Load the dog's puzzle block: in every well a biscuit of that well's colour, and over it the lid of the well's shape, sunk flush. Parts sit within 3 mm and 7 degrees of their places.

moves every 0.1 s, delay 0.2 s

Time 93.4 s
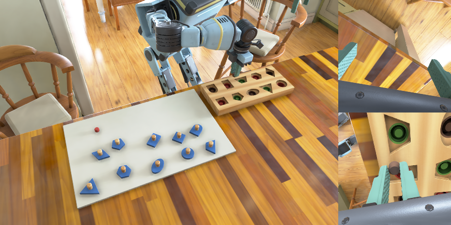C548 R579694487499600501547502412017e508633466 L655653561500600500572500569110e652625633

R549500516500502499500e547499522
R550500517500502499500
R549502516500503499500
R543506514500503499500
R536508511500502499500
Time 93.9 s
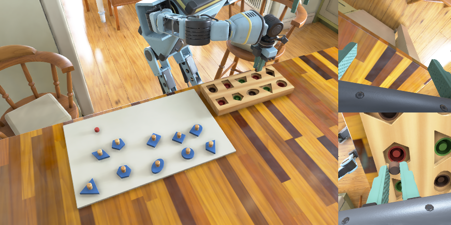C548 R603694496499600501543501410017e529633476 L655653561500600500573500569110e652625633

R523509507500502499500
R510509503
R503506500
hold
hold
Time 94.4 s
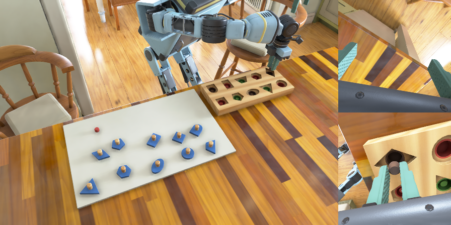C548 R619699501500600502539502408017e543638486 L655653561500600500573500569110e652625633

hold
R500501499
R500504499
R500506500
R499506500
R499506500
